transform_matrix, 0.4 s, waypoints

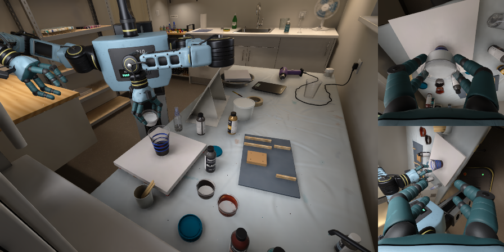R 297 -259 375, 12 69 -71, -12 -70 -70, 48, tips 18 -32 131, 19 32 131, -19 32 131, -19 -32 131. L 303 40 212, 8 7 -99, -61 79 0, 47, tips 19 30 130, 19 -32 131, -19 -34 131, -19 33 131. Base. Camera 961 136 602, -82 8 -57, 14 99 -6
right matrix: 0.986 -0.118 0.117 0.297 -0.166 -0.700 0.695 -0.259 0.000 -0.704 -0.710 0.375; gripper: 0.048; thumb: 0.018 -0.032 0.131; index: 0.019 0.032 0.131; middle: -0.019 0.032 0.131; ring: -0.019 -0.032 0.131
left matrix: -0.789 -0.609 0.084 0.303 -0.605 0.793 0.067 0.040 -0.108 0.002 -0.994 0.212; gripper: 0.047; thumb: 0.019 0.030 0.130; index: 0.019 -0.032 0.131; middle: -0.019 -0.034 0.131; ring: -0.019 0.033 0.131
base: 0.000 0.000 0.000

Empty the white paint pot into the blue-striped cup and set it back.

right matrix: 0.986 -0.118 0.117 0.297 -0.166 -0.700 0.694 -0.259 0.000 -0.704 -0.710 0.375; ring: -0.019 -0.033 0.131
left matrix: -0.771 -0.609 -0.183 0.304 -0.593 0.793 -0.140 0.041 0.231 0.001 -0.973 0.220; gripper: 0.031; thumb: 0.019 0.023 0.130; index: 0.019 -0.021 0.129; middle: -0.019 -0.023 0.130; ring: -0.019 0.022 0.130
